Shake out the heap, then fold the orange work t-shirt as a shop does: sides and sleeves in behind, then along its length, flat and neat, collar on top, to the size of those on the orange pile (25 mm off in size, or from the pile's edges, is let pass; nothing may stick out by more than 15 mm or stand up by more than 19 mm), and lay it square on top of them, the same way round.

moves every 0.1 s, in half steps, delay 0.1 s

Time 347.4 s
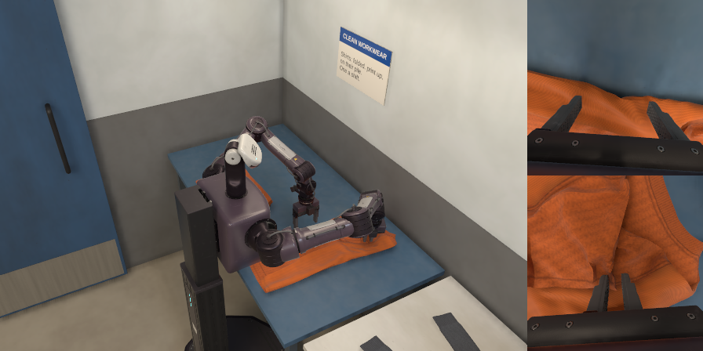C536 R612858618500597523600499504018e577762540 L545852636502600495586500550095e490752681

R499474496500502500503 L507480504
R501458496 L514470507
R498448492498498499515e493470498 L519462510
R496444485498494499500e491462498 L534460518499500498500e503478489
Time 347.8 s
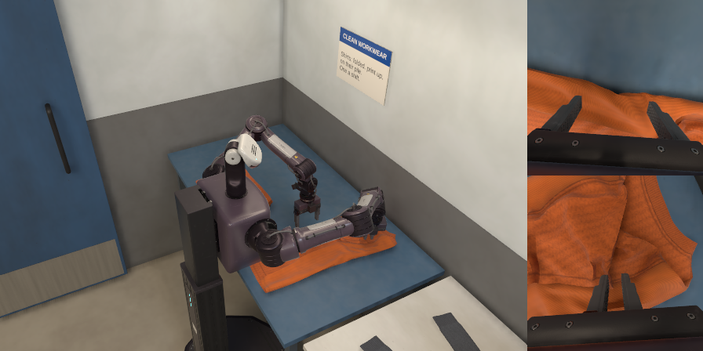C536 R612853618500597523600499503018e577759538 L547848637502600495586500550095e489751681

R492446477496488499519 L546460525500502494500
R490452470494484500500 L554466531500502494500
R488458464492482500518 L559470534500502494500
R488460464492480500500 L561472536502504491500
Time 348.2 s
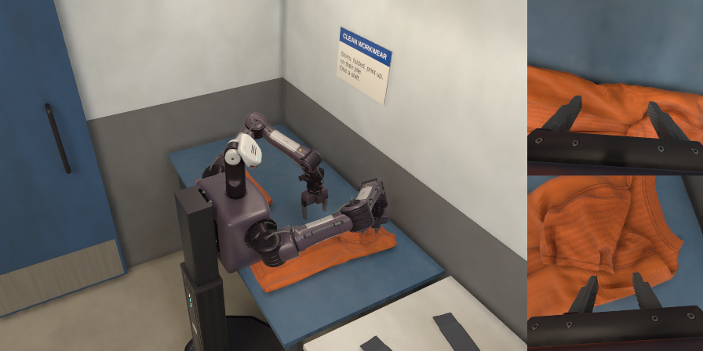C536 R611841613499598520599498512049e575750535 L557840643506600495587498550095e490746679

R487458464491480498518 L559470536502504491500
R486458462491480498500 L559470536502502491500
R488460464492480500514 L559470534500502492500e523492477
R489464468494482500500 L554474531500502492500
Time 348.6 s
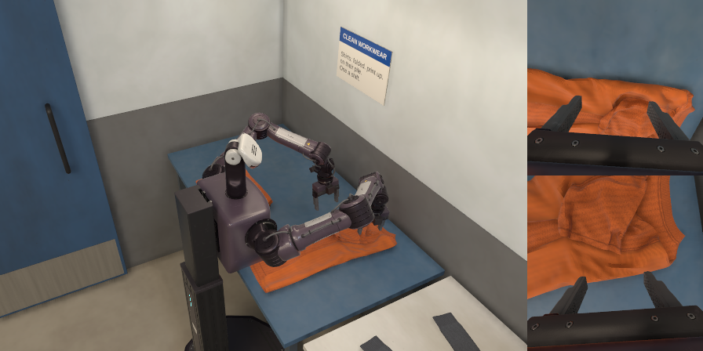C536 R609832605498599513596499527082e573743531 L571833651511599495588492547095e493745676

R491468471494484500506 L546476527502502493500
R492476477494488500500 L532484521501502496500
R492482486496492499500 L521488515501500496500
R494490493 L510494508
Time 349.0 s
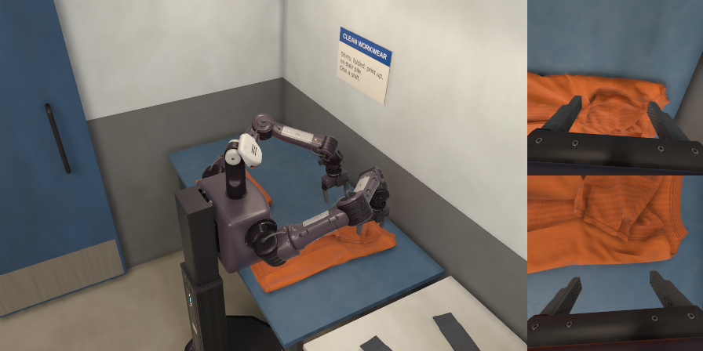C536 R607825599497600508592500539099e571738529 L581829657515599495588489546095e497744672

hold
hold
hold
B497500500
B489501499
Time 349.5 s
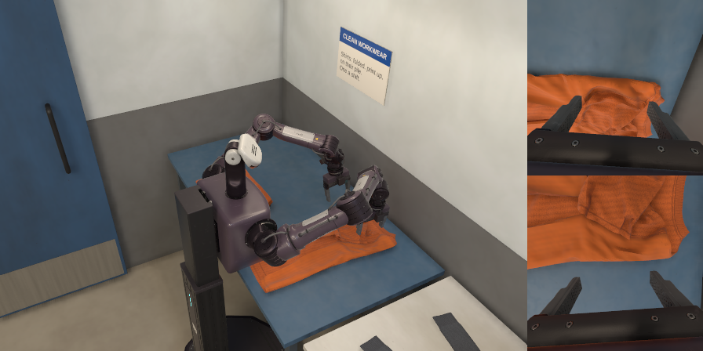C536 R607824598497600507592500540099e570737529 L583828659517599496588487546095e498744671

B477501497
B465502495
B455502494
B448503492
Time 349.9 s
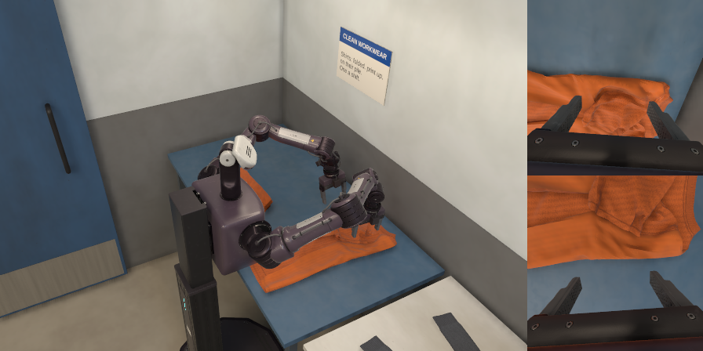C536 R599825593496600507592500539099e561737523 L576828654516599495588488545095e490744667

B442504492
B438504492
B437503491
B439503491
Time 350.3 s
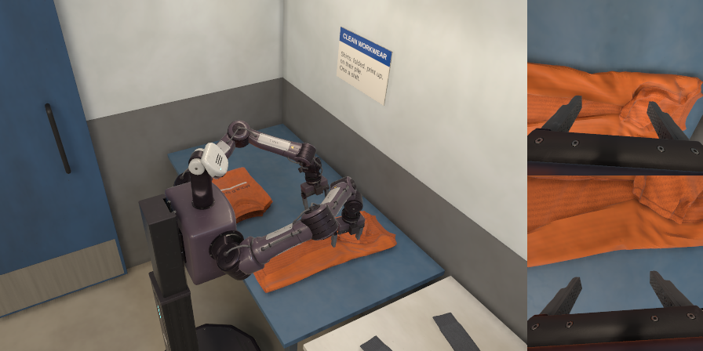C536 R576824579497600508593500537099e537737511 L555828640516599495589487543095e469744656

B442504492
B447503493
B455502494
B465502495
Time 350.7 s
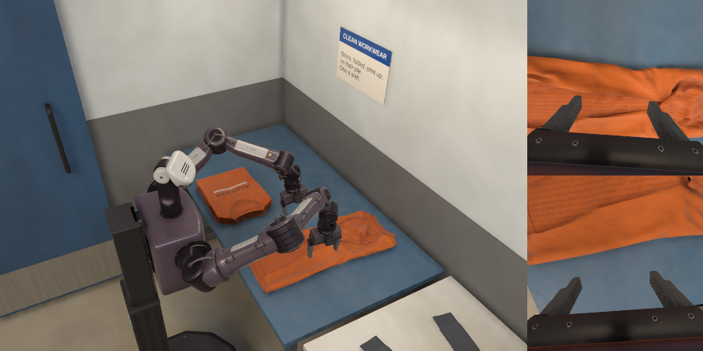C536 R553824565497600508594500535099e512737498 L533828626516599495590487541095e449744644

B475502496
B487501498
hold
hold
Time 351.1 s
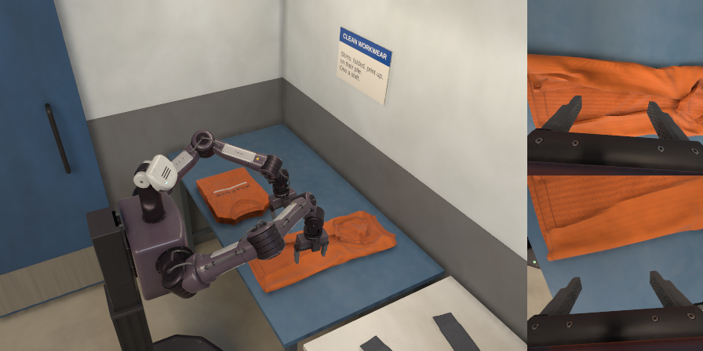C536 R542824559497600508594500534099e501737493 L523828620516598495591487540095e439744639

hold
hold
hold
hold
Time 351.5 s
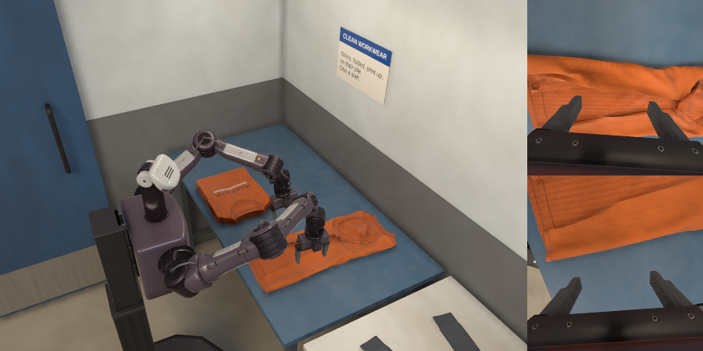C536 R543824559497600508594500534099e501737492 L524828621516599494591487540095e439744640

hold
hold
R489504499500500500496 L486502495501500502496
R476506496499498498488 L473504491501500502488
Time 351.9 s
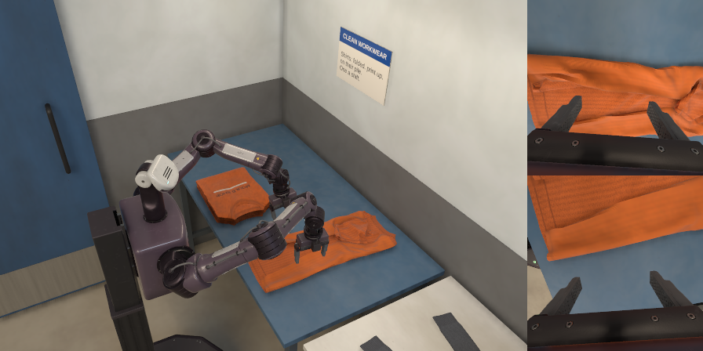C536 R543824559497600508594500534099e501737492 L523828621516599495591487540095e439744639

R461510492498498499500 L459508484501498504500
R450518490498496499476 L445514479502498506478
R442524490498496499500 L434518476504500507500
R435526490496496499488 L427520474502500508481
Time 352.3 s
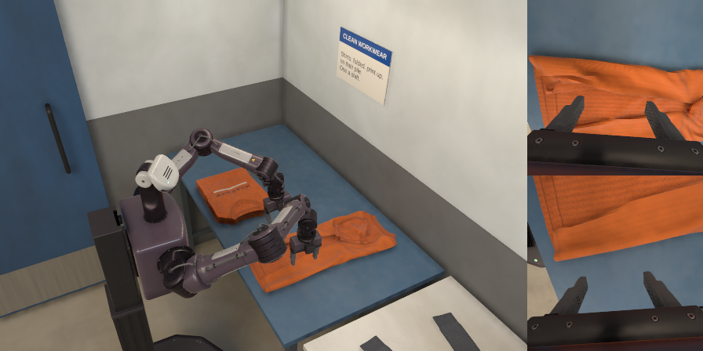C536 R535827558498600506593499535075e501737488 L515830618513599496591490541081e435744643

R433528489496496499500 L425520472502498508500e481500515
R433528489496494499489e500502494 L425522472503498510490e487500512
R433526489496494499500e501502498 L425522472503498510500e488504511
R435526490496496499491e504506499 L427520474502498508492e490506511
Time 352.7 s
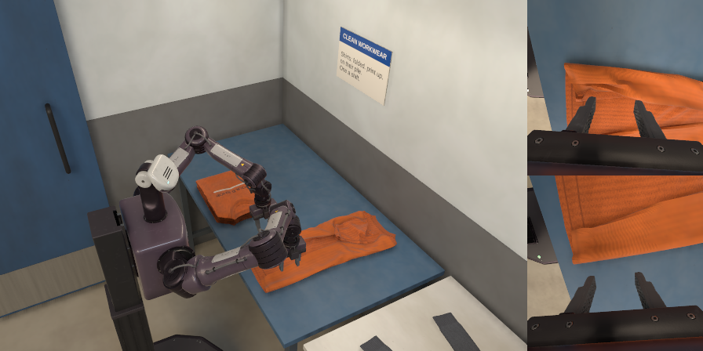C536 R523833556499600504592499538056e502738485 L501834612508600498591493541055e431744647

R440526491498496499500e505506503 L434518476502498508500e492506508
R448520491498496501496 L443516478502498508496e497504505
R461514492498498501500 L456512482502500506500
R474510494 L468508490501500504500
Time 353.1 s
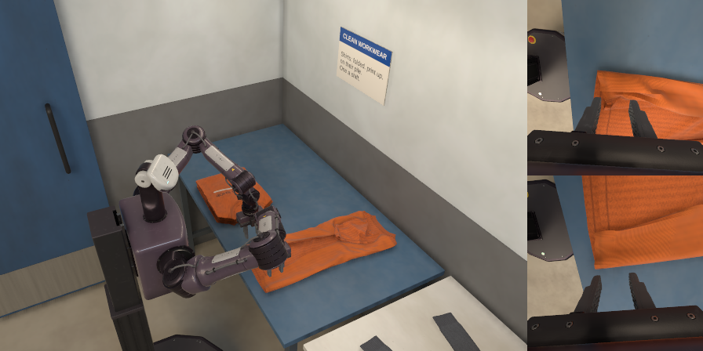C536 R508839553500600501591500542039e502739484 L484839606502600500590498543040e428745649

R485504498498498501500 L484502494
L495500497
R498500499500500500500
hold
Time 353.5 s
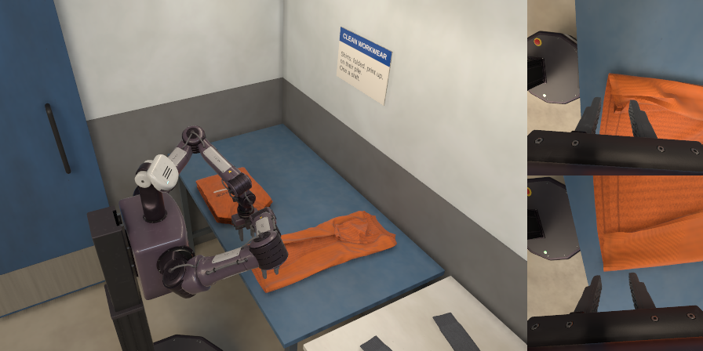C536 R505840553500600500590500543039e502739485 L480841605500600500590500543040e428745650

hold
R496504501 L498504499
R494510502501500498500 L497510497
R492516502501502498500 L497516497501502498500
